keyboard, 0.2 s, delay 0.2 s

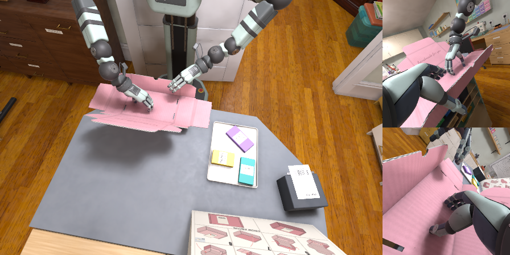R -175 751 513, 0 100 -1, 95 -1 -32, 61, tips 13 2 105, 17 77 105, 3 76 105, -10 77 102. L -28 699 593, -56 83 2, 54 35 77, 81, tips 13 11 103, 18 -89 104, 3 -90 106, -11 -90 102. Base. Camera 765, 4 88 47, 100 -5 0

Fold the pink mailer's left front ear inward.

R> z4 thumb 0 0 -1 middle 0 1 0 L> d29 f14 s12 i6 q10 l1
